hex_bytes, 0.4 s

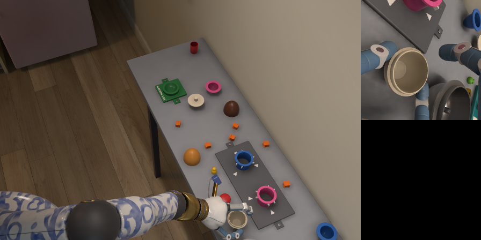R 179 1125 467, 79 61 12, 43 -39 -82, 57, tips 0 -39 146, 28 16 145, -33 21 147. Base. Camera 1181, 0 81 59, 100 0 0

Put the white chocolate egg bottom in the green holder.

91F8A1700800800800B078007E580E82D8208107D180E803800800800
